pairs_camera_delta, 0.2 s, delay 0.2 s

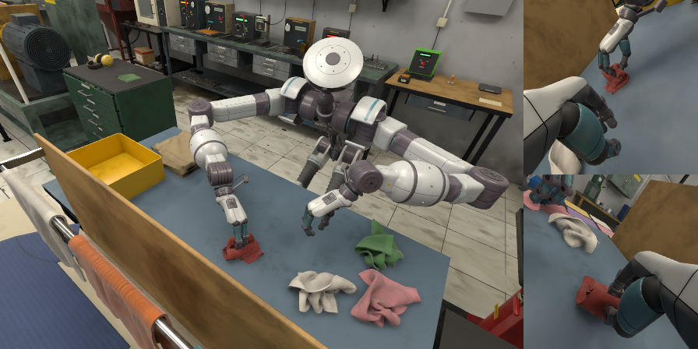R -81 238 988, 6 93 35, 35 31 -88, 10, tips 23 49 149, 29 78 153, 6 81 152. L 191 185 957, -5 79 61, 95 -15 27, 20, tips 21 -38 153, 30 -78 154, 6 -79 154. Base. Camera 825, 5 -79 -61

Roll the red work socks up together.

R: position x=+1 y=+4 z=-2 rotation rx=-0.6 ry=+0.2 rz=-0.4 grip=-10 thumb thumb_x=+2 thumb_y=+14 thumb_z=-5 index index_x=+0 index_y=-14 index_z=-4 middle middle_x=+0 middle_y=-8 middle_z=-1 | L: position x=+0 y=+0 z=+0 rotation rx=-0.1 ry=+0.1 rz=+0.1 grip=+1 thumb thumb_x=+0 thumb_y=+0 thumb_z=+0 index index_x=+0 index_y=+0 index_z=+0 middle middle_x=+0 middle_y=+1 middle_z=+0 | base forward=+0 left=+0 turn_left=+0.0
